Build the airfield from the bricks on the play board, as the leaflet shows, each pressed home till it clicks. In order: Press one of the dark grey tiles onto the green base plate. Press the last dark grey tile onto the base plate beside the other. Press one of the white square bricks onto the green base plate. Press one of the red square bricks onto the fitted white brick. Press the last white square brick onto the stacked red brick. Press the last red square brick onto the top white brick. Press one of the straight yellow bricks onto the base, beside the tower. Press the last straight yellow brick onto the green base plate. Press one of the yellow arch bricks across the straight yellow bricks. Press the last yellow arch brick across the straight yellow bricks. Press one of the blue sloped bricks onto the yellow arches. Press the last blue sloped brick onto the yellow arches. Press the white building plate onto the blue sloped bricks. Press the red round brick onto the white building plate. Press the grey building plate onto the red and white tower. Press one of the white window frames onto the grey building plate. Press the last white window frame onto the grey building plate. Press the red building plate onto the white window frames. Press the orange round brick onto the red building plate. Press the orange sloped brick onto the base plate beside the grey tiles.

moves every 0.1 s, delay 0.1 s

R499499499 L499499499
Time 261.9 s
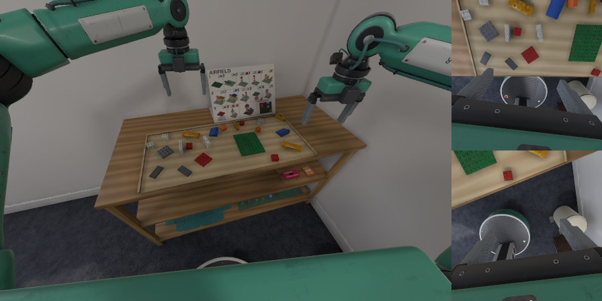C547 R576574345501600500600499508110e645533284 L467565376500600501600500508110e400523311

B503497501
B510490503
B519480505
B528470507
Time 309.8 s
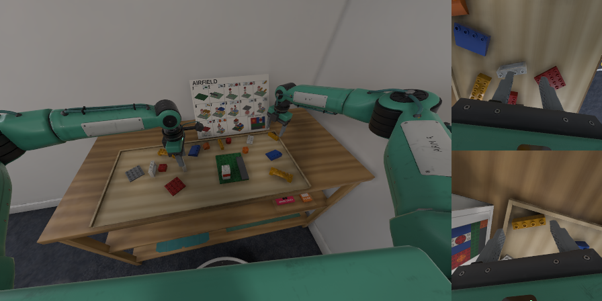C547 R567635406500600499561500421077e608554325 L453623349501600500507500400044e375555304

L442524508500503501500
L457525505
L473519503500501500500
L488509501
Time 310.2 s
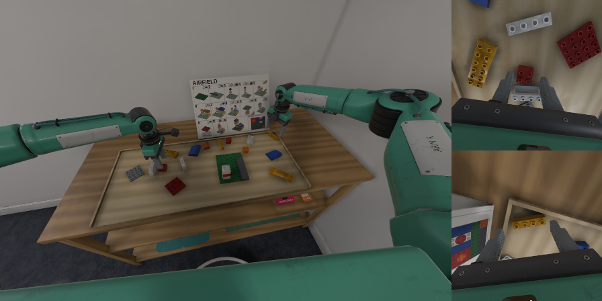C547 R567635406500600499561499421077e608554325 L431632353500600500503500400044e363558293

L497502500
hold
hold
hold
hold
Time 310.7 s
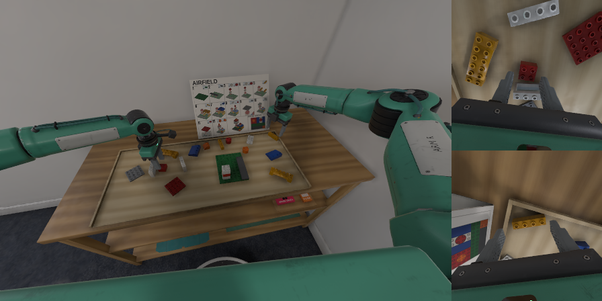C547 R567635406500600499561499421077e608554325 L429634353500600500503500400044e361560291

L501499499
hold
L501499499
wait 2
L501510498
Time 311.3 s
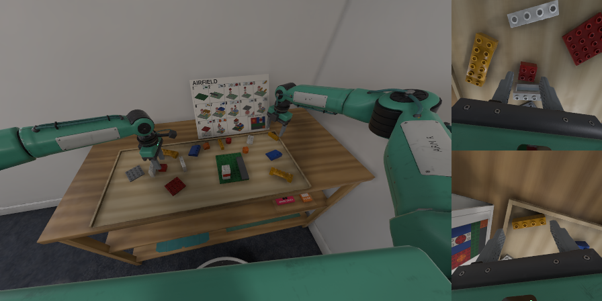C547 R567635406500600499561500421077e608554325 L429634353500600500503500400044e361560291

L502519498500501500500
L501518499e504505505
L501511500
hold
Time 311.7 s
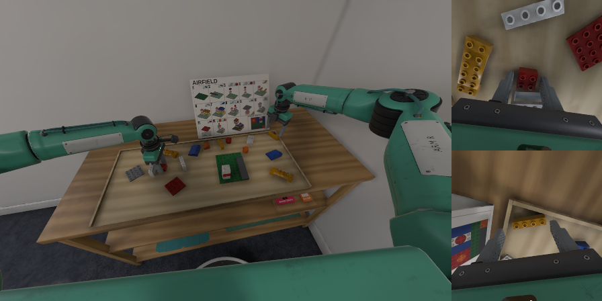C547 R567634406500600499561499421077e608554325 L430640353500600500502500400044e362561292

L500500499
L500499498500500500475
hold
L500499499
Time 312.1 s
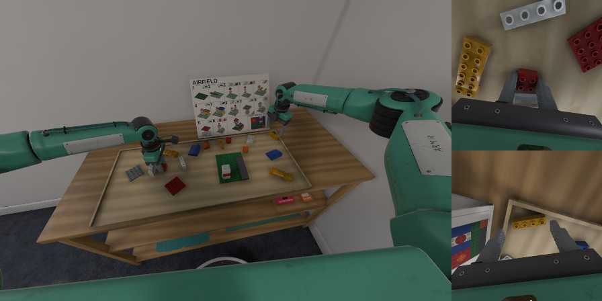C547 R567634406500600500561500421077e608554325 L430641353500600500502500400031e362561293

hold
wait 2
L503491499
L508482498
L522472496500499500500
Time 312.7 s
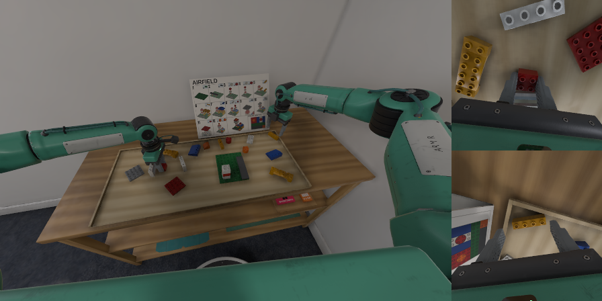C547 R567634406500600499561499421077e608554325 L430640353500600500502500400030e362561293

L537465494500498501500
L552462492500497501500
R501499499 L562465491500496500500e534484531
L565477489500496500500e540488533
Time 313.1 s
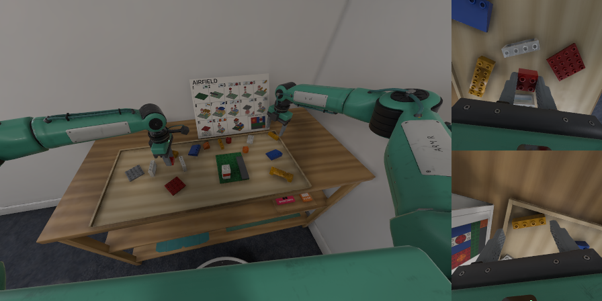C547 R567634406500600499561499421077e608554325 L446625350499600500505500400030e369556299

L565489489500497500500e543494532
L565496489500497499500e549497531
L564498490500496499500
L562499490500496499500
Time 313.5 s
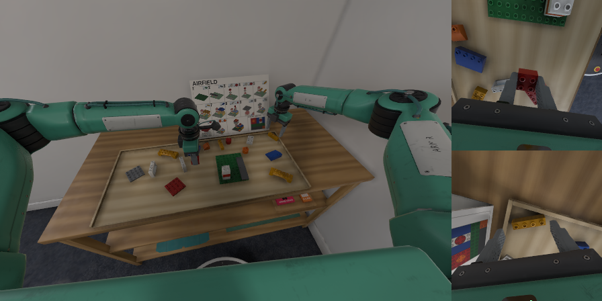C547 R567635406500600499561499421077e608555325 L475620346499600500510500401030e388552313

L557500490500497499500
L542503492501498500500
L526505495e525502508
L512503497500499499500
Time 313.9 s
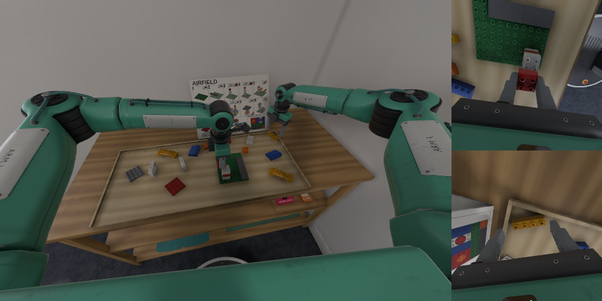C547 R567635406500600499561500421077e607554325 L499621342499600500515500401030e408553322

hold
hold
hold
hold
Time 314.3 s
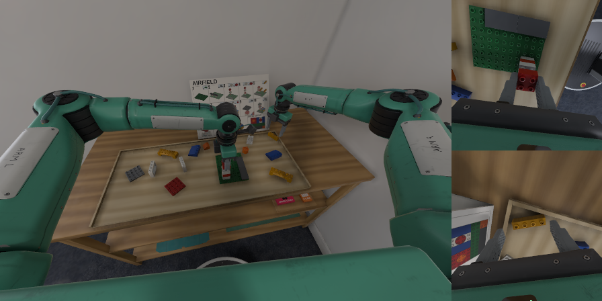C547 R567635406500600499561500421077e607554325 L502622341500600500516500401030e411553323

hold
L498500499
hold
L498499499
hold
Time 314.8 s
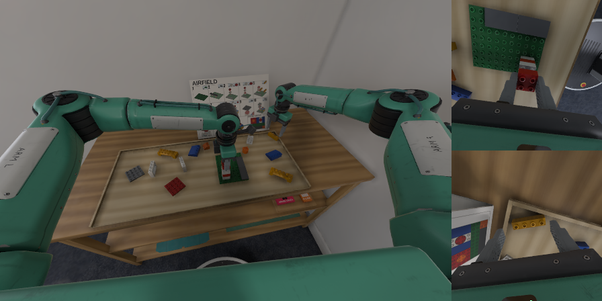C547 R567635406500600499561500421077e607554325 L502622341500600500516500401030e411553323

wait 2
L499503499
L500507499
L500508499
L499506499
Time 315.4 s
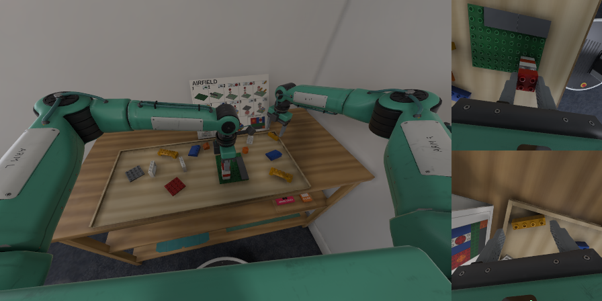C547 R567635406500600499561500421077e607554325 L502623341500600500516500401030e411554323

hold
hold
L499502499
L499504499
L499508499
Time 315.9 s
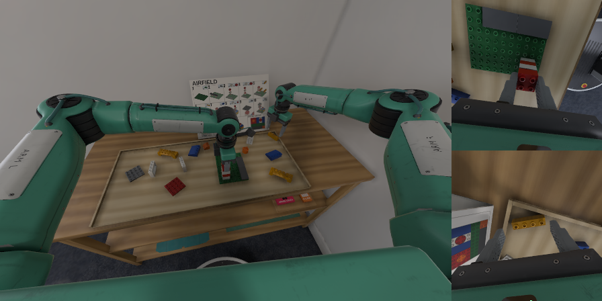C547 R567635406500600500561500421077e607555325 L502625341500600500516500401030e411555323

L499511499
L499509499
hold
hold
R500508498 L499504499
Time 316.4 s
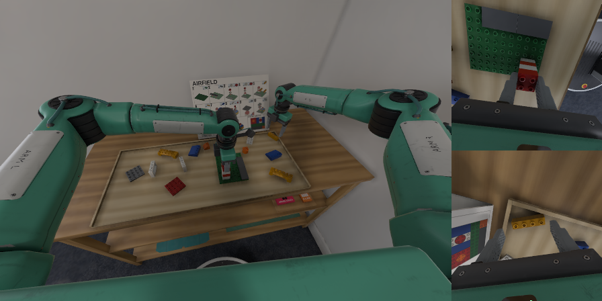C547 R567635407500600500561500421077e607555326 L502626342500600500516500401030e411556324

R501516497 L499500499
R501515497 L499499499
R500508498
R499503498
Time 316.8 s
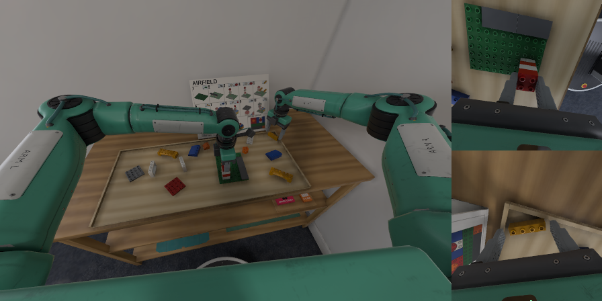C547 R567641406500600499561499421077e607557325 L502626341500600500516500401030e411556323

hold
hold
R499499499500500500474 L499499499500500500510
L499499499500500500508
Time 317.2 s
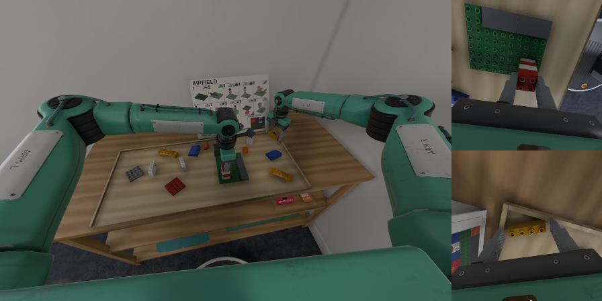C547 R567642405500600499561500421077e608558325 L502626341500600500516500401030e411556323

hold
hold
R500498499
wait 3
R499486498 L499487499
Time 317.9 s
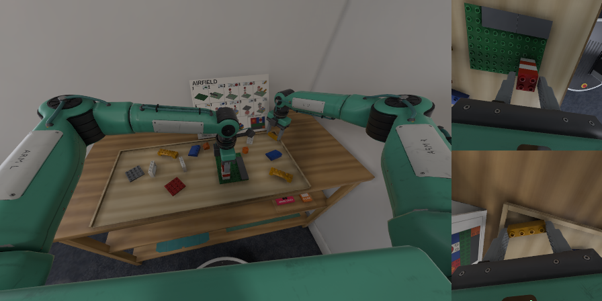C547 R567642405500600499561500421063e607558325 L502626341500600500516500401038e411556323

R496474496501499500500 L498476500
R487473489501494500500 L491478502500501500500e493487497
R476481480500489500500 L481488507500503500500
R461490470499483500500e496488501 L464494515500506500500
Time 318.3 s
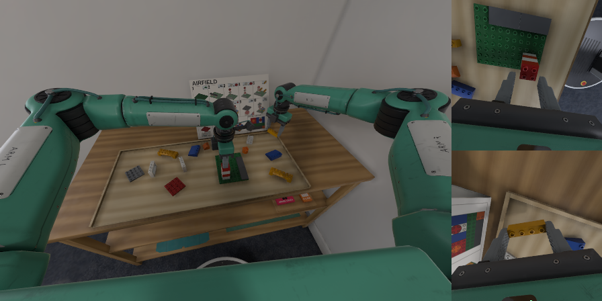C547 R563633403500600500566500424063e609553324 L499618342500600500515500401038e409552322

R451496463499479500500 L451498521500508500504
R446499459500477499500 L443500524500509500500
R446500457500476500500 L441500525500509500500
R447500457499476500500 L441499526500509500500e465501481
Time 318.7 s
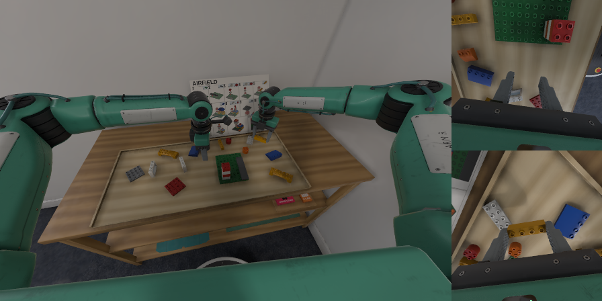C547 R542632387501600501586500449063e608549324 L478618352500600499502499400042e395552317

R447499458499476500500 L441499526501510500503e470500482
R447499459499476500500 L442500526501510500500e472505482
R447499459500476500500 L442505525500509500500e477506484
R449500460500476500500 L443521525500509500500
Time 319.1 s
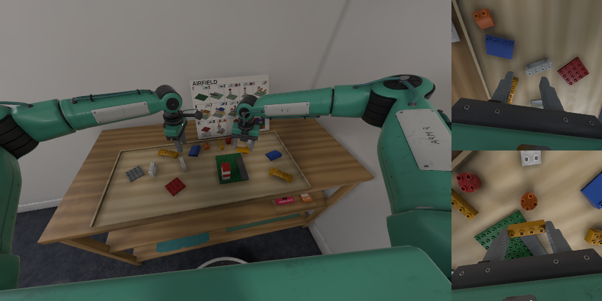C547 R518632369501600500599499485063e600548328 L452618365500600500488500401045e380553308

R454501463500478501500e468500510 L448535523501509500500
R466508472499484501500 L462537516500506501500
R479514482499491500500 L476529510500504501500
R491511492500496500500 L491515505
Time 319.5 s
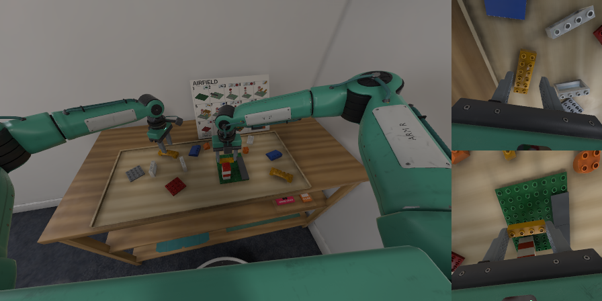C547 R500634355501600500599500513063e588547333 L432632374500600499477499403045e374560303

R498503497 L498504501
hold
hold
R501499500
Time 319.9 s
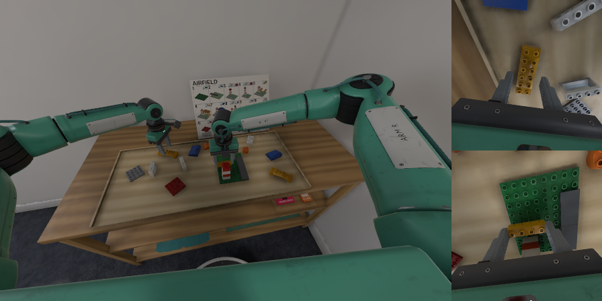C547 R498636354500600500599500515063e584549333 L430635375500600500476500403045e373562303

L501499499
R502499500 L502499499
R503499500 L503498499
hold
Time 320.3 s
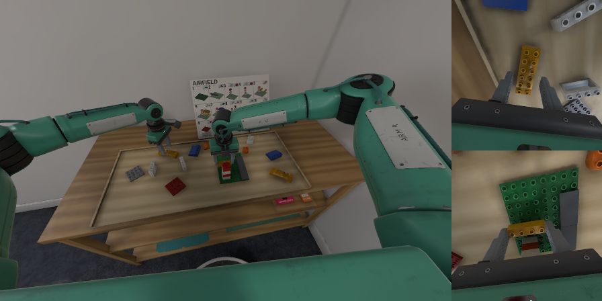C547 R499636354500600500599500515063e585549333 L430635375500600500476500403045e373562303

R501500500
hold
hold
R501501495500499500500
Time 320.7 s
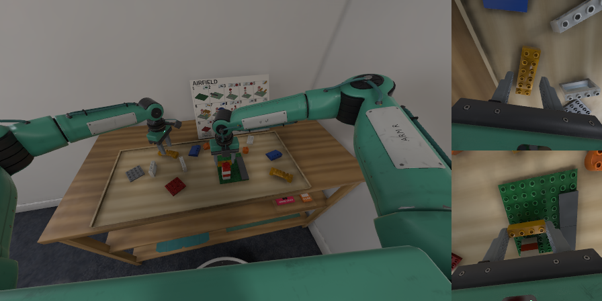C547 R499636354501600500599500515063e585549333 L431634375500600500476500403045e373562303

R501502491
R501504492
R501505494
R501505496499500500500
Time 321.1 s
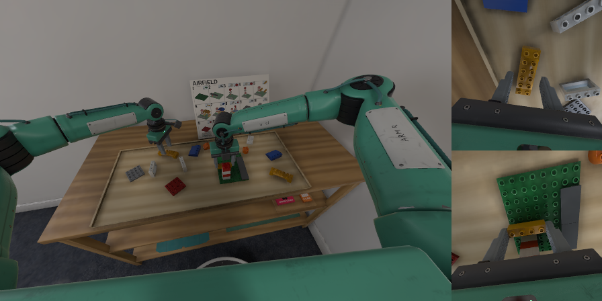C547 R499638352501600500599500516063e585550333 L431634375500600500476500403045e373562303

R501504498
R500502499
hold
hold
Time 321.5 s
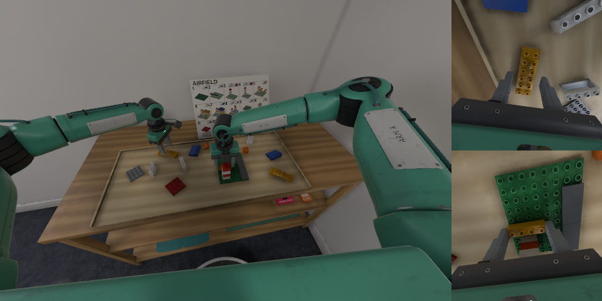C547 R499639351500600499599500516063e585551334 L431634375500600500476500403045e373562303

hold
R501502500
R501504500
R501508500
R501511500
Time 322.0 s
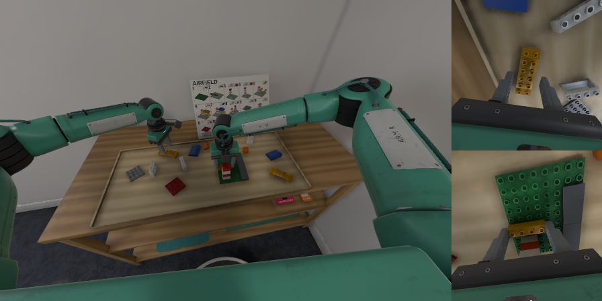C547 R499639351500600499599500516063e585551334 L431634375500600500476500403045e373562303

R501509500
hold
hold
R501504499
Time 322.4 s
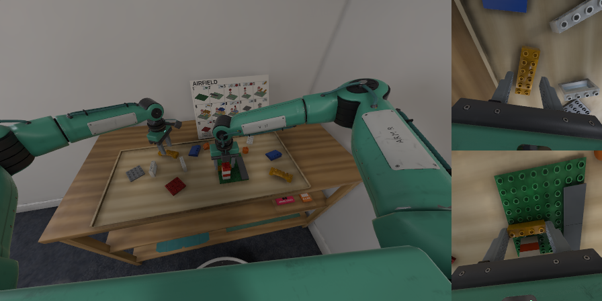C547 R499640352500600499599500516063e585552334 L431634375500600500476500403045e373562304

R501500499
R501499499
R501499499500500500510
R501499499500500500508
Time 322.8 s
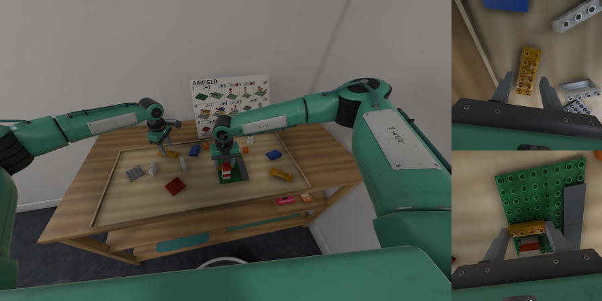C547 R499640351500600499599500516063e585551333 L431634375500600500476500403045e373562303

hold
hold
R501498499
R501491499
R500485501
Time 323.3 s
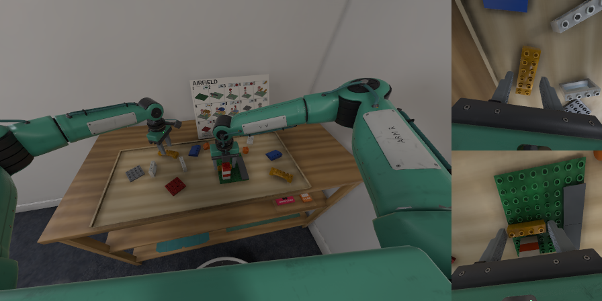C547 R499640351501600499599500516071e585551333 L431634375500600500476500403045e373562303

R499486509501499500500
R498490521501497500472
R496494540500495501500e487502503
R494497557500494501460
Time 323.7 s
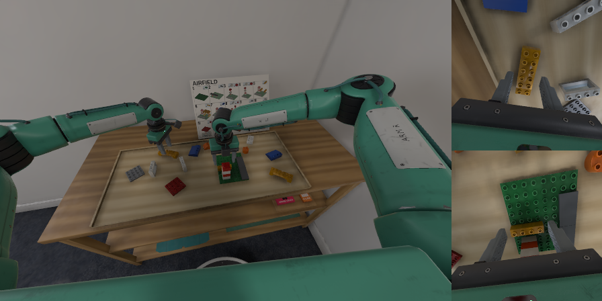C547 R499635356501600500598499518069e585549334 L431634375500600500476500403045e373562303

R493499564501494500500
R493500561501494500500
R495502546501495500500
R498504528502496500500
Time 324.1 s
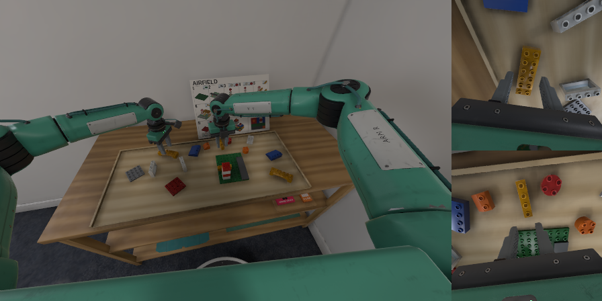C547 R496634382500600499596500527029e574554335 L431634375500600500476500403045e373562303

R500503513
hold
hold
hold
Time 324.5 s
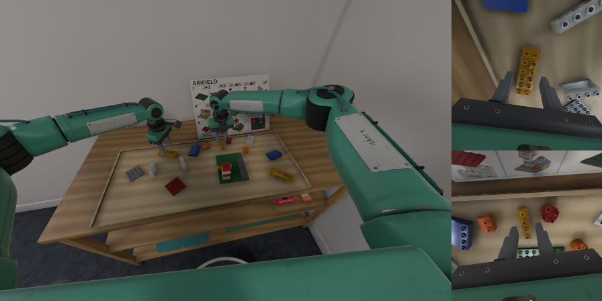C547 R495636390500600500595500531029e569556336 L431634375500600500476500403045e373562303

hold
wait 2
R500498498
hold
R501499499
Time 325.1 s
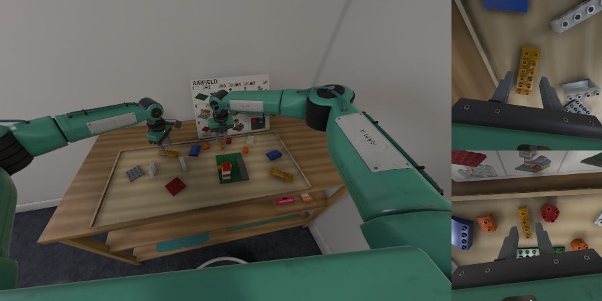C547 R495636390500600500595499530029e569556336 L431634375500600500476500403045e373562303

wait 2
R500509499
R499519498
R499518498
R500510499500500501500
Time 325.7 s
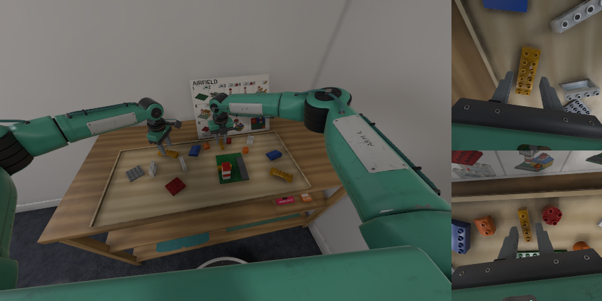C547 R495640390501600500595499530029e568559336 L431634375500600500476500403045e373562303

R501503499
R501500499
R500499499500500500478
hold
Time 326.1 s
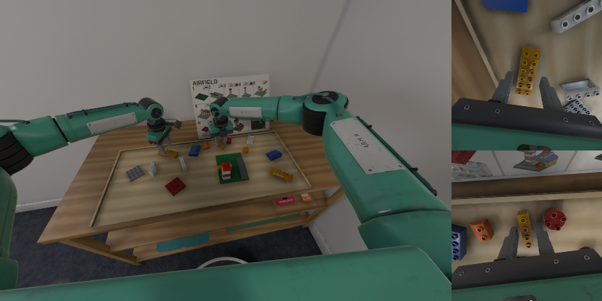C547 R495643390500600500595500530029e568561336 L431634375500600500476500403045e373562303

hold
hold
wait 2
R501494498500501500500
R501488497500505500500
